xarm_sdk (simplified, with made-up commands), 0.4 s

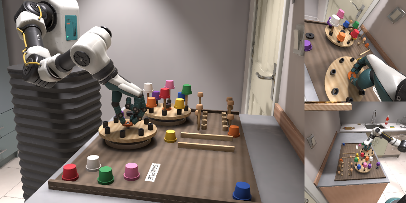R 566 -435 74, 0 0 -100, 77 64 0, 14, tips 15 32 124, 23 60 125, 6 63 125, -10 43 56, -22 42 51. Base. Camera 931 -1172 350, -35 90 -26, 93 37 0
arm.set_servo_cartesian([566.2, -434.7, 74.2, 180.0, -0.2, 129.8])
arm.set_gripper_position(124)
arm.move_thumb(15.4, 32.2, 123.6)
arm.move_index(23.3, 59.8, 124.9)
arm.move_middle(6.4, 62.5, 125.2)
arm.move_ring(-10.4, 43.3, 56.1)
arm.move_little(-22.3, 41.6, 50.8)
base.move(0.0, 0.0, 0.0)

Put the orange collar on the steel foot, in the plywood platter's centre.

arm.set_servo_cartesian([566.1, -434.1, 65.6, 179.9, -0.1, 129.8])
arm.set_gripper_position(1)
arm.move_thumb(16.2, 41.3, 120.8)
arm.move_index(22.7, 56.6, 123.9)
arm.move_middle(6.2, 57.5, 123.2)
arm.move_ring(-10.6, 42.7, 56.7)
arm.move_little(-21.6, 41.6, 51.6)
base.move(0.0, 0.1, 0.0)
